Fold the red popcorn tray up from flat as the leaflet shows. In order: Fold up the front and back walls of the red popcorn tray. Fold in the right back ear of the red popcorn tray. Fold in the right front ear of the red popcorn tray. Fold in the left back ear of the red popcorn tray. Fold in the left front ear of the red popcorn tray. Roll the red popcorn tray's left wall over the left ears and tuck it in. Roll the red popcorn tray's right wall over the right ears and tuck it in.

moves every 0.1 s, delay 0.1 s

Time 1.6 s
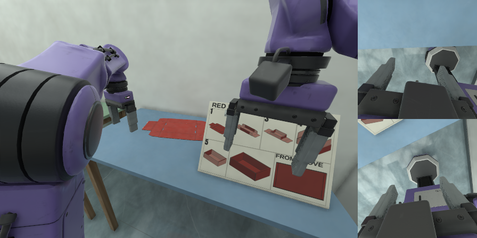C525 R535539296499600500582501443094e572521230 L450557357500600500582500443094e468512276 E534525

hold
R500499500 L500499500
R500496500e500496500 L500496500e500496500
R500491500e500491500 L500491500e500491500
R500485500e501485500 L500485500e500485500
R500480499e501480500 L500480500e500480500
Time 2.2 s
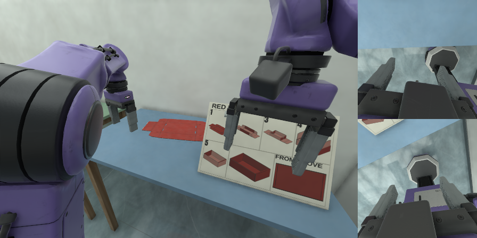C525 R535539296499600500582501443094e572521230 L450557357500600500582500443094e468513276 E534525

R500476499e500476500 L500475499e500476500
R500471500e497473499 L500471499e499474500
R500468500e495472499 L500468500e499473500
R500468500e496472500 L500469500e499473500
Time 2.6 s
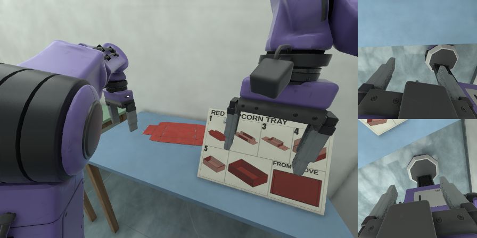C525 R535538296499600500582501443094e572522230 L450556357500600500582500443094e468513276 E534525

R500471500e498473500 L500472500e499473500
R500473500e500473500 L500473500e500473500
R500474500e500473500 L501473500e500473500
R500473500e500473500 L500473500e500473500
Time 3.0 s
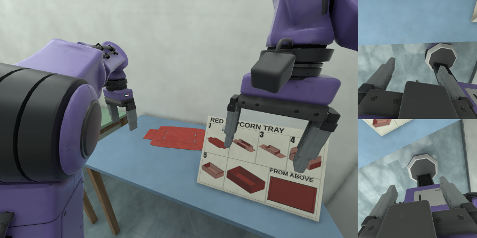C525 R535538296499600500582500443094e571521230 L450556357500600500582500443094e468513276 E534525

R500472500e500473500 L500472500e500473500
R500473500e501473500 L500473500e500473500
R500473500e500473500 L500473500e500473500
R500474500e501473500 L500474500e500473500
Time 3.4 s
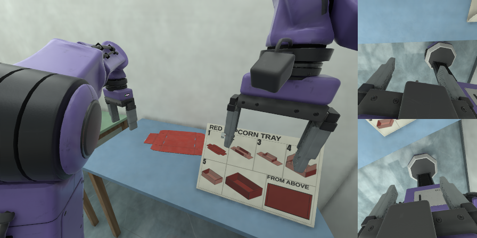C525 R535537296499600500582501443094e571520230 L450555357500600500582500443094e468512276 E534525

R500473500e500473500 L500473500e500473500
R500473499e501473500 L500473500e500473500
R500472499e500473500 L500472500e500473500
R500473500e501473500 L500473499e500473500
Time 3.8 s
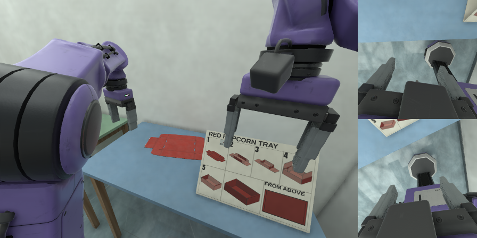C525 R535538296499600500582500443094e571520230 L450556357500600500582500443094e468512276 E534525

R500473500e500473500 L500473499e500473500
R500473500e500473500 L500473500e500473500
R500473500e499473499 L500472500e500473500
R500474500e501473500 L500474500e500473500
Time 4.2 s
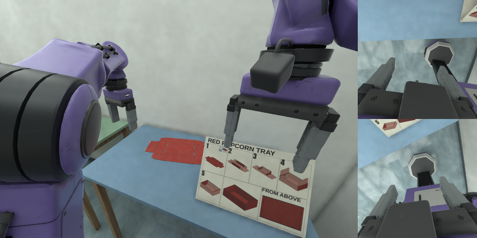C525 R535538296499600500582501443094e571521230 L450555357500600500582500443094e468513276 E534525

R500473500e501473500 L500474500e500473500
R501473500e500473500 L500473500e500473500
R501473500e501473500 L501473500e501473500
R500473500e501473500 L501473500e501473500
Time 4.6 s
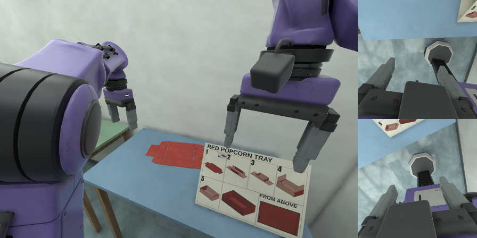C525 R535538296499600500582501443094e571520230 L450556357500600500582500443094e468512276 E534525

R500473499e500473500 L500473500e500473500
R500474500e500474500 L500474500e500474500
R500475500e501474500 L500475499e500474500
R500477500e503475500 L500477499e501474499
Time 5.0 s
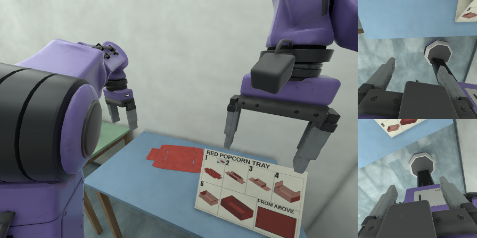C525 R535538296499600500582500443094e571521230 L450556357500600500582500443094e468513276 E534525

R500481500e506477501 L500481500e502475499
R500486500e505483500 L500486500e501482500
R500492500e502490500 L500492500e501489500
hold
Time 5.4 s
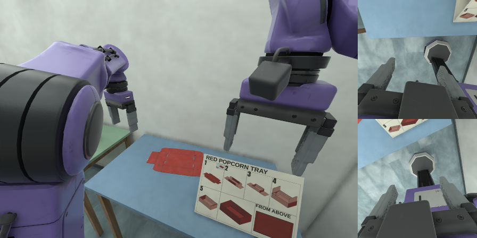C525 R535539296499600500582501443094e572521230 L450557357500600500582500443094e468512276 E534525

hold
hold
E497502
E479513
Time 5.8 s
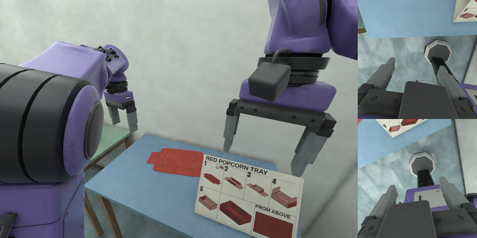C525 R535540296499600500582500443094e573521230 L450558357500600500582500443094e468512276 E534525

E449532
E415554
E389571
E379577
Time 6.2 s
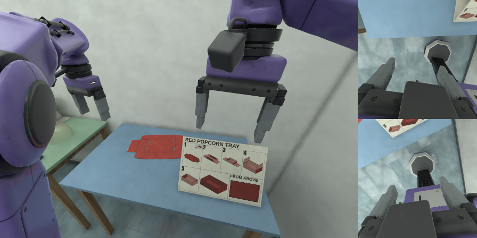C531 R523537301499600500591501458094e571518243 L429555348500600500591500458094e461510271 E524531

E387572
E413555
E448533
hold
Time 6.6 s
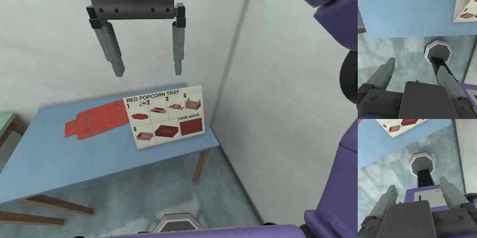C550 R484530307500600499600501507094e555511279 L379548302500600500600500507094e444503250 E495550

hold
hold
hold
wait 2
B501500501
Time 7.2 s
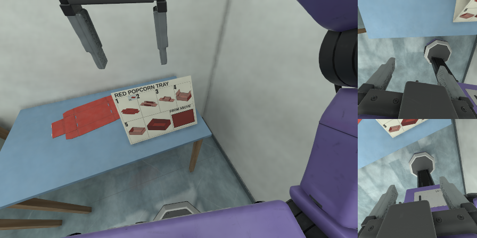C552 R480530307500600499599501513094e552511283 L376548296500600500599500512094e444502248 E492552

B503500507
B507500516
R500500501 B512500528
B517501538
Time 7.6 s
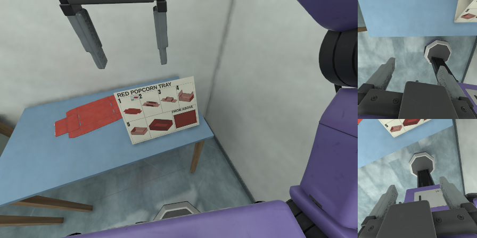C552 R480530307499600499599501513094e552511283 L376548296500600500599500512094e443502248 E492552

R498500502 L498501501 B521501547
B524501554
R498500500 B527502562
L499500499 B531502570
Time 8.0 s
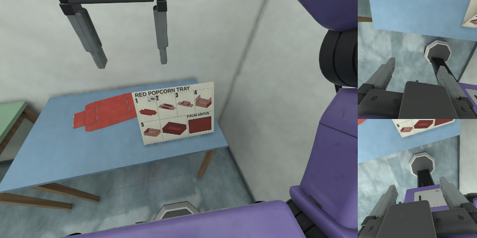C552 R480530307499600499599501513094e552511283 L376548296500600500599500512094e443502248 E492552

B533502573
B535502577
L499500500 B536503581
B536503582
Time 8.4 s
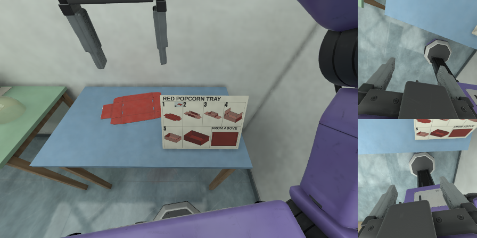C552 R480530307499600499599501513094e554511279 L376548296500600500599500512094e444502247 E492552

B536503580
B535503577
B533503575
B531502570
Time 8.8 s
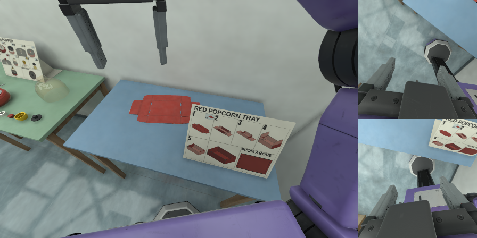C552 R480530307500600499599500513094e552511282 L376548296500600500599500512094e443502247 E492552

B529502563
B526502558
L501500500 B523502551
B519501540
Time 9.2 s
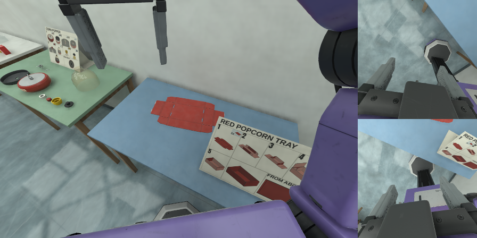C552 R480530307500600499599500513094e553511280 L376548296500600500599500512094e444502247 E492552

B514501530
L502499500 B509501522
B505501512
R502499498 L502498499 B505501501
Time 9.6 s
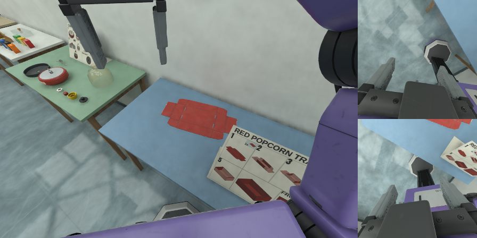C552 R480530307500600499599500513094e552511282 L376548296500600500599500512094e444502247 E492552

B514500491
B527500481
B541499471
R501503511 L500503511 B551499462
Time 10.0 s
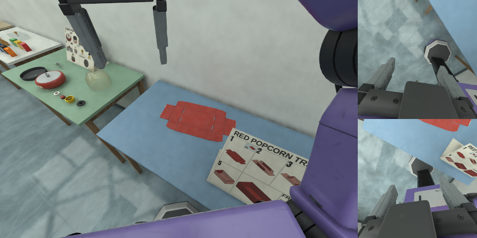C551 R480529307500600500599500513094e552511284 L376547297500600501599500512094e443503248 E492552

B559498457
B562498455
B562497455
R502499497 B559497457
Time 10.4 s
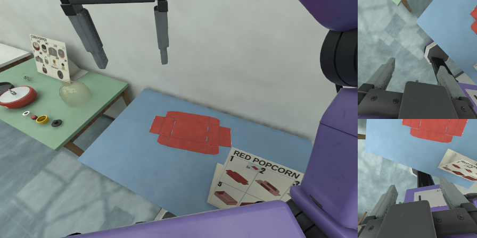C552 R480530307500600499599500513094e552511279 L376548297500600500599500512094e444502243 E492552

B552498463
B542498471
B530499479
B516499489
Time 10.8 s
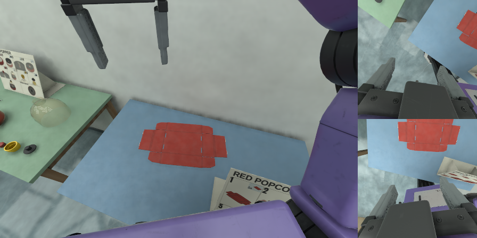C552 R480530307500600499599501513094e552511281 L376548296500600499599500512094e443502246 E492552

R500498492 L500498492
hold
hold
hold
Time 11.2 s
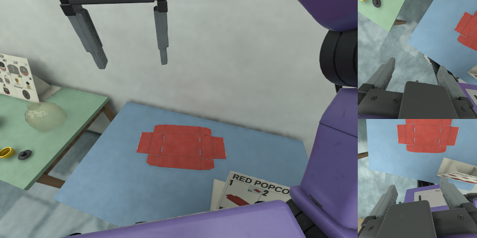C552 R480530307500600499599501513094e552511283 L376548296500600500599500512094e443502248 E492552

hold
R500501505
hold
hold
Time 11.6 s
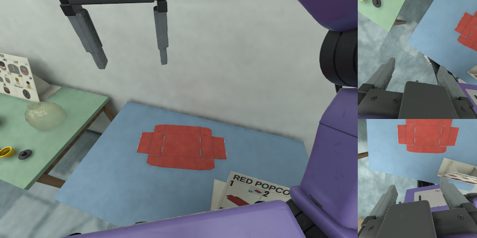C552 R480530307500600499599501513094e552511282 L376548296500600500599500512094e444502247 E492552

hold
hold
hold
B500500500
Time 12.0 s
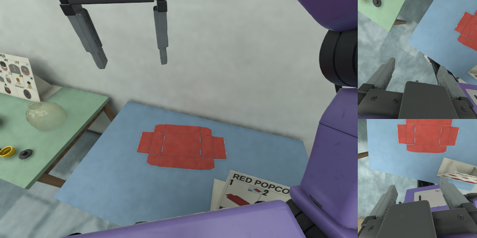C552 R480530307500600499599500513094e552511283 L376548296500600500599500512094e443502248 E492552

L501501501
L501505501498501500500
L503513504495503499500e496501506
L505525510490506499500e492502511
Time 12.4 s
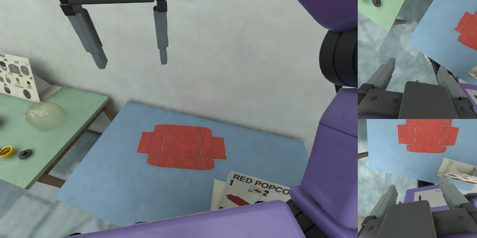C552 R480530307500600499599501513094e552511283 L376549297500600499599500512094e443502248 E492552

L508536515486510498500e488504515
L511547518482513498500e486506520
L515556519479516498500e483509524
L520563518477520498500e481511527
